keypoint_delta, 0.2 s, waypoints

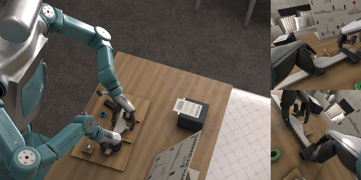R -3 1552 1055, 0 100 1, 100 0 5, 22, tips 15 21 124, 15 71 125, 7 45 63. L 43 1548 1174, -11 85 -51, -95 5 29, 43, tips 15 -7 125, 14 -87 125, 6 -45 64. Base. Camera 1584, 5 74 67, 100 -6 0

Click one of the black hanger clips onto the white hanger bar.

R500500500515500500485500499t500519496i503480495m500500500 L495483504499502502512502504t500504500i501497500m500500506
